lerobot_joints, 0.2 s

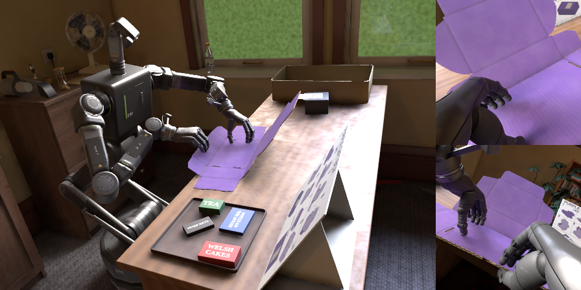R joints 46 35 -62 138 -8 -77 72, 455 -35 822, 48 31 -82, 85 8 52, 5, tips 14 30 123, 21 47 123, 4 52 124, -13 50 122, -28 52 110. L joints 74 43 -70 113 39 -62 74, 557 83 803, 11 -35 -93, -99 4 -13, 62, tips 15 -9 125, 21 -86 125, 4 -85 125, -12 -86 122, -27 -88 109. Torso joints 168. Base. Camera 1109 -1167 1446, -42 80 -43, 90 41 -12
{"right_j1.pos": 45.6, "right_j2.pos": 34.9, "right_j3.pos": -61.8, "right_j4.pos": 138.0, "right_j5.pos": -8.4, "right_j6.pos": -77.1, "right_j7.pos": 72.0, "right_grip.pos": 5, "right_thumb_x.pos": 14.4, "right_thumb_y.pos": 29.7, "right_thumb_z.pos": 123.2, "right_index_x.pos": 20.5, "right_index_y.pos": 46.7, "right_index_z.pos": 123.1, "right_middle_x.pos": 4.0, "right_middle_y.pos": 51.7, "right_middle_z.pos": 123.9, "right_ring_x.pos": -12.7, "right_ring_y.pos": 50.4, "right_ring_z.pos": 121.9, "right_little_x.pos": -27.7, "right_little_y.pos": 51.7, "right_little_z.pos": 109.7, "left_j1.pos": 73.8, "left_j2.pos": 43.4, "left_j3.pos": -70.1, "left_j4.pos": 112.9, "left_j5.pos": 39.1, "left_j6.pos": -61.9, "left_j7.pos": 74.4, "left_grip.pos": 65, "left_thumb_x.pos": 15.4, "left_thumb_y.pos": -8.6, "left_thumb_z.pos": 124.7, "left_index_x.pos": 21.4, "left_index_y.pos": -85.7, "left_index_z.pos": 125.4, "left_middle_x.pos": 3.9, "left_middle_y.pos": -85.4, "left_middle_z.pos": 125.4, "left_ring_x.pos": -12.4, "left_ring_y.pos": -86.1, "left_ring_z.pos": 121.6, "left_little_x.pos": -27.4, "left_little_y.pos": -88.4, "left_little_z.pos": 108.8, "t1.pos": 167.6, "forward.pos": 0.0, "left.pos": 0.0, "turn_left.pos": 0.0}

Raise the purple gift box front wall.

{"right_j1.pos": 51.0, "right_j2.pos": 33.5, "right_j3.pos": -59.0, "right_j4.pos": 136.8, "right_j5.pos": 4.3, "right_j6.pos": -82.3, "right_j7.pos": 70.7, "right_grip.pos": 0, "right_thumb_x.pos": 19.1, "right_thumb_y.pos": 63.0, "right_thumb_z.pos": 108.5, "right_index_x.pos": 19.9, "right_index_y.pos": 34.3, "right_index_z.pos": 115.7, "right_middle_x.pos": 4.8, "right_middle_y.pos": 45.1, "right_middle_z.pos": 119.7, "right_ring_x.pos": -12.6, "right_ring_y.pos": 49.3, "right_ring_z.pos": 121.7, "right_little_x.pos": -27.7, "right_little_y.pos": 51.9, "right_little_z.pos": 109.6, "left_j1.pos": 72.2, "left_j2.pos": 43.3, "left_j3.pos": -70.8, "left_j4.pos": 113.0, "left_j5.pos": 35.9, "left_j6.pos": -61.1, "left_j7.pos": 75.5, "left_grip.pos": 69, "left_thumb_x.pos": 9.5, "left_thumb_y.pos": -4.2, "left_thumb_z.pos": 124.8, "left_index_x.pos": 21.5, "left_index_y.pos": -85.6, "left_index_z.pos": 125.4, "left_middle_x.pos": 4.4, "left_middle_y.pos": -86.0, "left_middle_z.pos": 125.0, "left_ring_x.pos": -12.4, "left_ring_y.pos": -86.3, "left_ring_z.pos": 121.7, "left_little_x.pos": -27.3, "left_little_y.pos": -88.4, "left_little_z.pos": 108.9, "t1.pos": 166.9, "forward.pos": 0.0, "left.pos": 0.1, "turn_left.pos": 0.0}
